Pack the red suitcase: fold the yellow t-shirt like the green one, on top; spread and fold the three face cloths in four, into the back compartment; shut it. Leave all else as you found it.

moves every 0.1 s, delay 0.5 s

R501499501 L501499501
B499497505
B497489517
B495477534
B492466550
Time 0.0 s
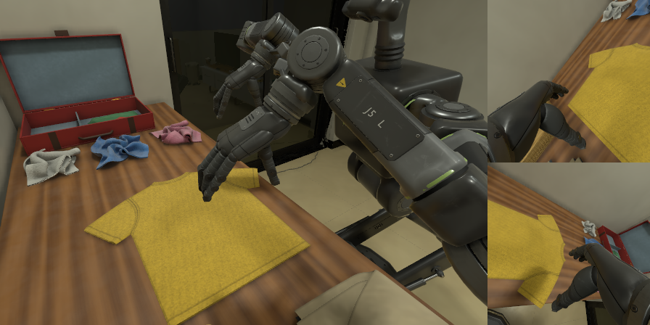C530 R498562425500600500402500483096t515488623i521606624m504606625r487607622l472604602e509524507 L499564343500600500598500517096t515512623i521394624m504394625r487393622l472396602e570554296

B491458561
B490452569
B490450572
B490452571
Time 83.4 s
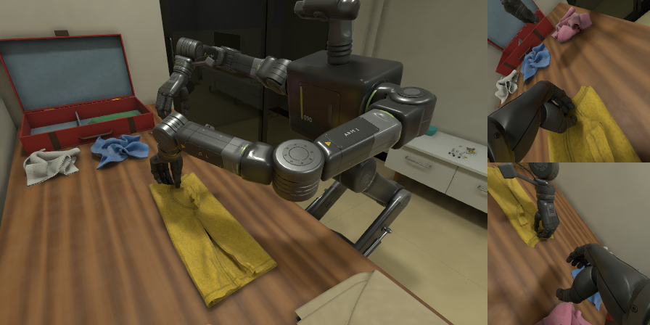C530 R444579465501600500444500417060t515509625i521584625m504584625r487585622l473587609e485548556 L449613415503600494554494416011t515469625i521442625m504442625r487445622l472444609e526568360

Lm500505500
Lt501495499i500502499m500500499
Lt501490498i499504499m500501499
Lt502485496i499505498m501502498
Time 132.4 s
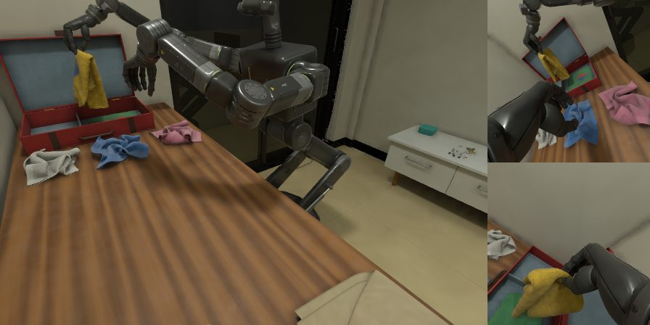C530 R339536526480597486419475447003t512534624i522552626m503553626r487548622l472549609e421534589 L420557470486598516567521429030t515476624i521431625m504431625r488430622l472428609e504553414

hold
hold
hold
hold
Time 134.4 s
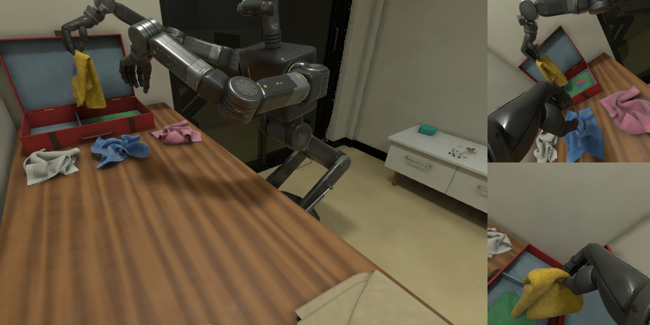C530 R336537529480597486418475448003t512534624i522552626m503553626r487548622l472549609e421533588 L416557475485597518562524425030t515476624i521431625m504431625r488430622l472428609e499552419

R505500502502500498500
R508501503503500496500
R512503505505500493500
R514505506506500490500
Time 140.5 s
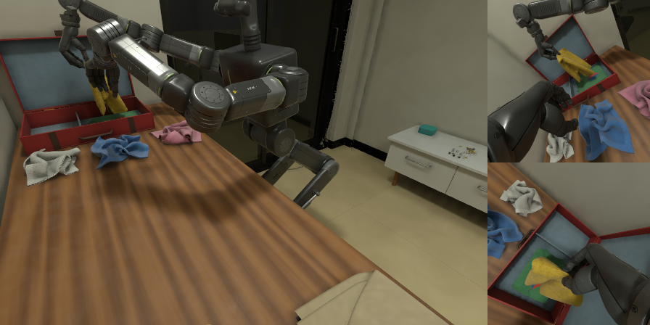C530 R341549530537590523424543451003t513534624i522552626m503553626r487548622l472549609e401529566 L395557462484597519562524425030t515476624i521431625m504431625r488430622l472428609e478552406

hold
hold
hold
hold
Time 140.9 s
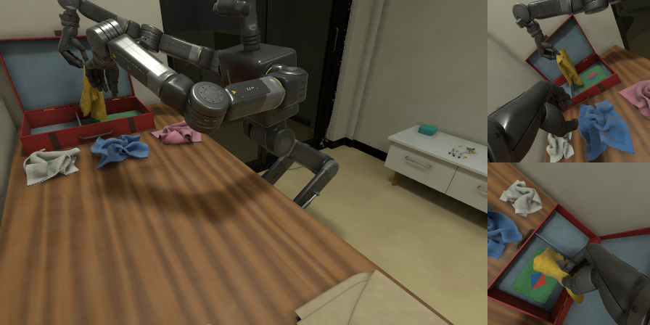C530 R340549530537590523424543451003t513534624i522552626m503553626r487548622l472549609e401528566 L395557462485597519562524425030t515476624i521431625m504431625r488430622l472428609e478552406

hold
R502498500 L502499500
hold
hold
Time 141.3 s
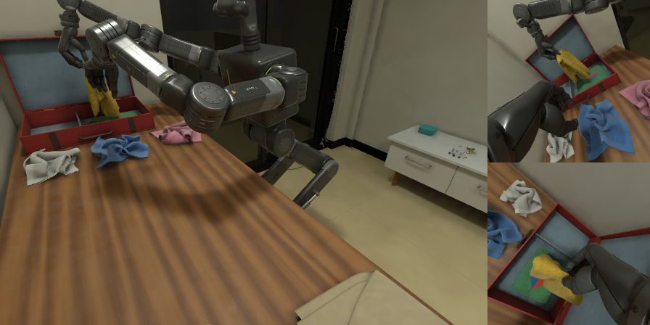C530 R340549530537590523424544451003t513534624i522552626m503553626r487548622l472549609e401529566 L395557461485597519562524425030t515476624i521431625m504431625r488430622l472428609e478552406

hold
hold
hold
hold
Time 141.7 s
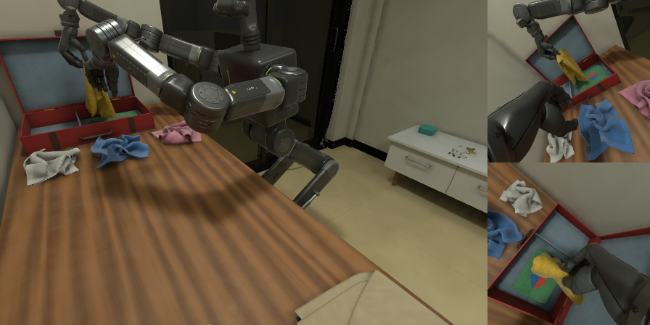C530 R340549530537590523424543451003t513534624i522552626m503553626r487548622l472549609e401529566 L395557462485597519562524425030t515476624i521431625m504431625r488430622l472428609e478552406

hold
hold
hold
hold
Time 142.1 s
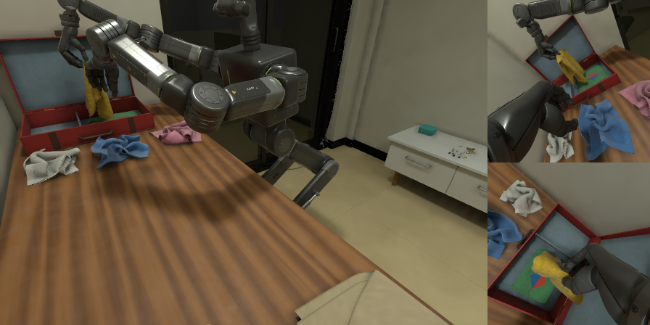C530 R340549530537590523424543451003t513534624i522552626m503553626r487548622l472549609e401528566 L395557462485597519562524425030t515476624i521431625m504431625r488430622l472428609e478552406

hold
hold
hold
hold
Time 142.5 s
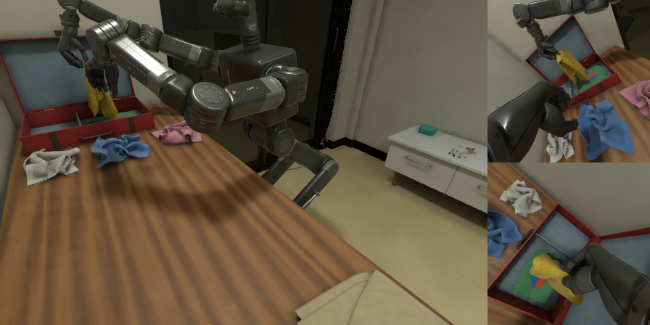C530 R340549530537590523424543451003t513534624i522552626m503553626r487548622l472549609e401528566 L395557462485597519562524425030t515476624i521431625m504431625r488430622l472428609e478552406

hold
hold
hold
hold
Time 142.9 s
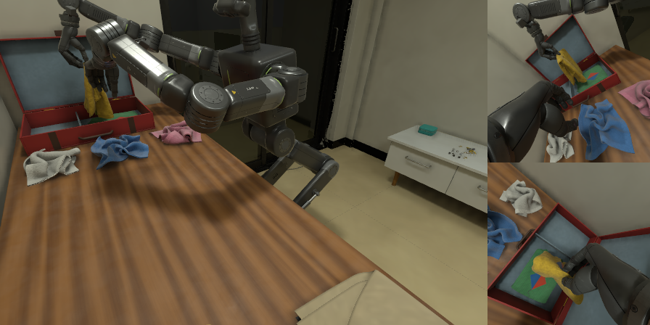C530 R340549530537590523424543451003t513534624i522552626m503553626r487548622l472549609e401528566 L395557462485597519562524425030t515476624i521431625m504431625r488430622l472428609e478552406

hold
hold
hold
hold
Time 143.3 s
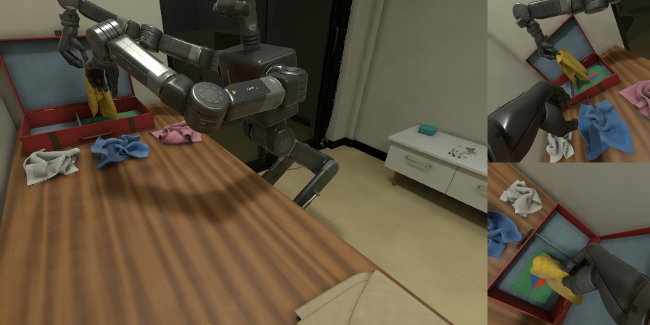C530 R340549530537590523424543451003t513534624i522552626m503553626r487548622l472549609e401528566 L395557462485597519562524425030t515476624i521431625m504431625r488430622l472428609e478552406

hold
hold
hold
hold
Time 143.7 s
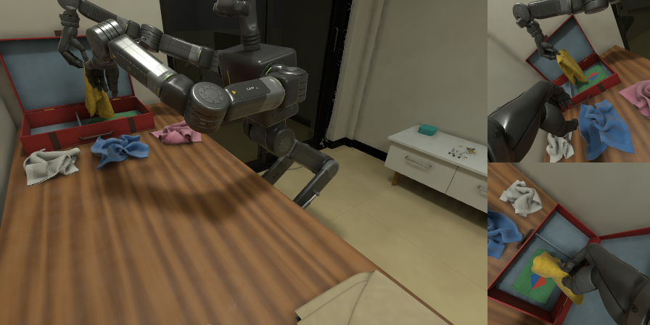C530 R340549530537590523424543451003t513534624i522552626m503553626r487548622l472549609e401528566 L395557462485597519562524425030t515476624i521431625m504431625r488430622l472428609e478552406

hold
hold
hold
hold
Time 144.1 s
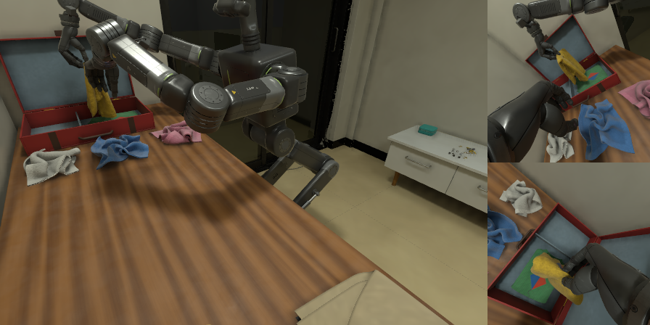C530 R340549530537590523424543451003t513534624i522552626m503553626r487548622l472549609e401528566 L395557462485597519562524425030t515476624i521431625m504431625r488430622l472428609e478552406

hold
hold
hold
hold
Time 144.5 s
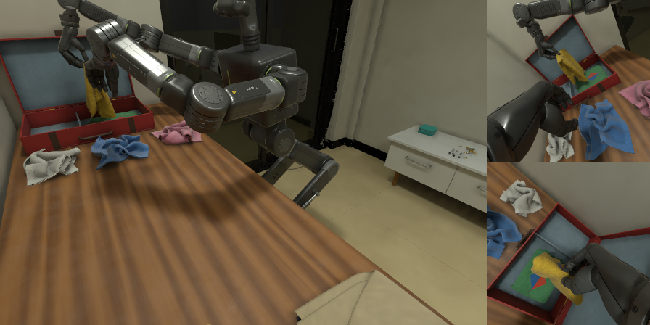C530 R340549530537590523424543451003t513534624i522552626m503553626r487548622l472549609e401528566 L395557462485597519562524425030t515476624i521431625m504431625r488430622l472428609e478552406

hold
hold
hold
hold
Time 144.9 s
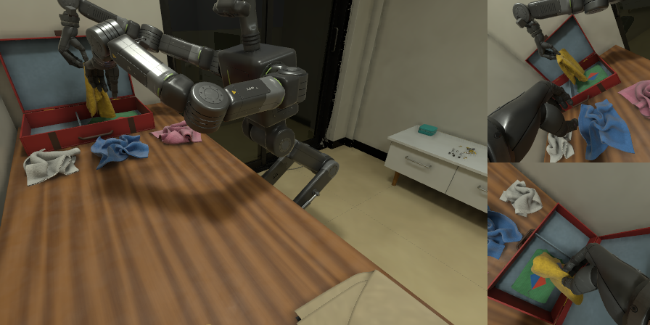C530 R340549530537590523424543451003t513534624i522552626m503553626r487548622l472549609e401528566 L395557462485597519562524425030t515476624i521431625m504431625r488430622l472428609e478552406

hold
hold
hold
hold
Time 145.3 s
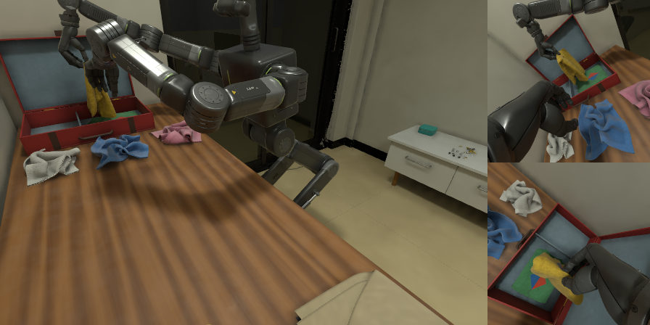C530 R340549530537590523424543451003t513534624i522552626m503553626r487548622l472549609e401528566 L395557462485597519562524425030t515476624i521431625m504431625r488430622l472428609e478552406

R499495497498500503500
R494492494497500506500
R489489491495500509500
R486488488493500510500
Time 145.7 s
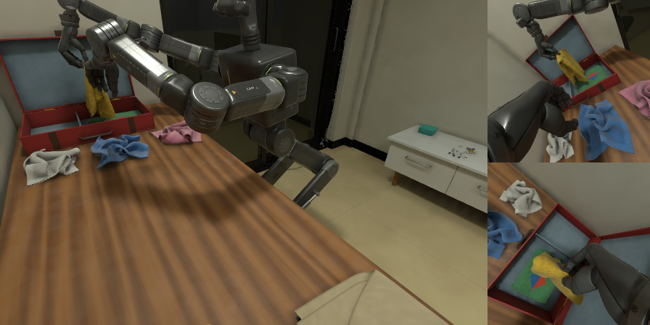C530 R340549530537590523424543451003t513534624i522552626m503553626r487548622l472549609e401528566 L395557462485597519562524425030t515476624i521431625m504431625r488430622l472428609e478552406

R484488486492500512500
R482490485492500512500
R481492485493500512500
R480493484493500512500
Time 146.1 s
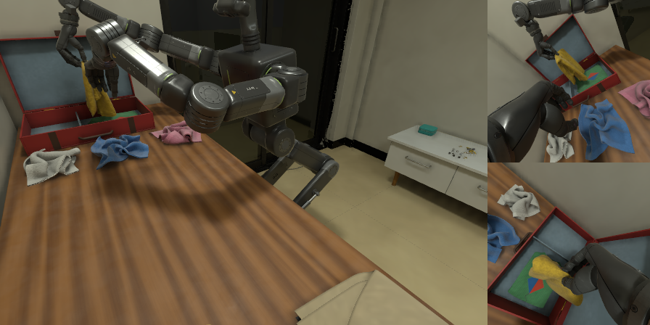C530 R338548529532592521422538450003t513534624i522552626m503553626r487548622l472549609e401528566 L395557462485597519562524425030t515476624i521431625m504431625r488430622l472428609e478552406

R479495484492500513500
R478496485492500513500
R478498485493500512500
R478499484494500510500
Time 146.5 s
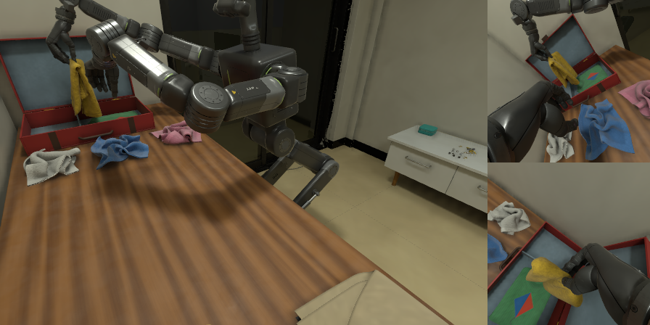C530 R331544524519597512418523447003t513534624i522552626m503553626r487548622l472549609e401528565 L395557462485597519562524425030t515476624i521431625m504431625r488430622l472428609e478552406

R478500483494500509500
R478501484494500509500
R477502485494500509500
R477502484494500509500
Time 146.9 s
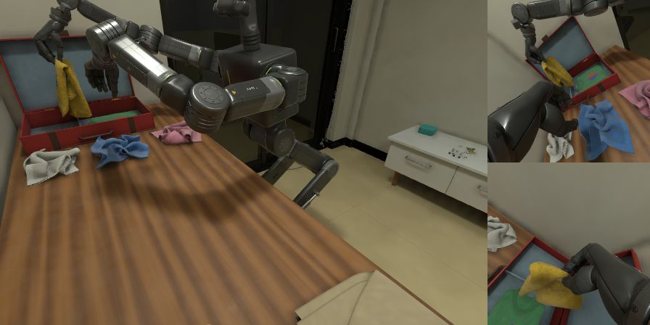C530 R322543517503600502416504446003t513535624i522552626m503553626r487548622l472549609e400530564 L395557462485597519562524425030t515476624i521431625m504431625r488430622l472428609e478552406

R478504484494500510500
R480507485494501511500
R484512489495501509500t504519494
R489518491496500507500
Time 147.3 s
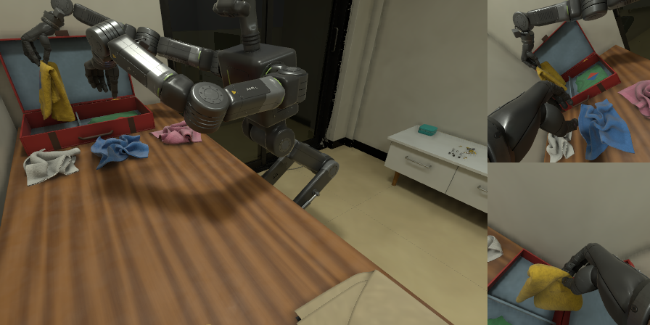C530 R310544510489599493417487446003t513535624i522552626m503553626r487548622l472549609e399531559 L395557462485597519562524425030t515476624i521431625m504431625r488430622l472428609e478552406

R494523494497500504500e497517508
R497526497498500503500i497487495
R500522499
R502517500
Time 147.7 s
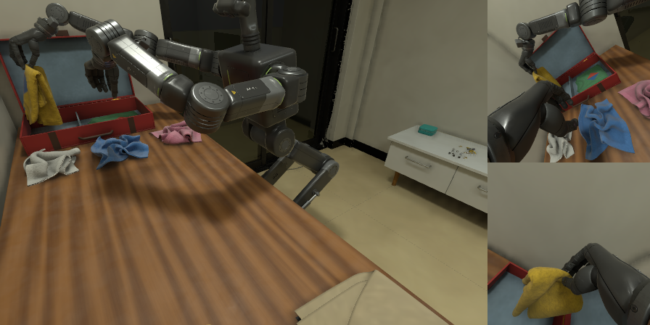C530 R301546503476596485419472448003t513535624i522552626m503553626r487548622l472549609e399533552 L395557461485597519562524425030t515476624i521431625m504431625r488430622l472428609e478552406

R505511501
R507511503m501492497
R510513505i500486495
R512517507
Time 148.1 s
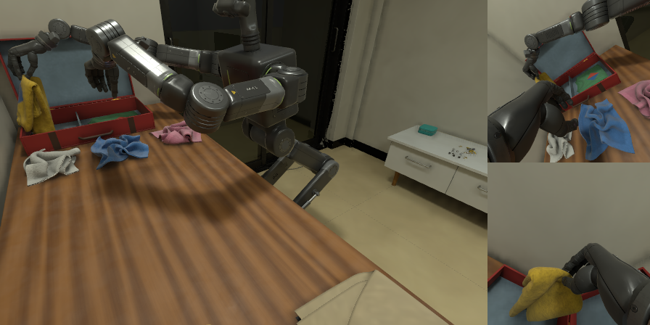C530 R297556501471594482421466449003t513536624i521553626m503553626r487548622l472549609e397540555 L395557462485597519562524425030t515476624i521431625m504431625r488430622l472428609e478552406

R514518508m501492496
R515518508t504520493
R515517508
R516518509
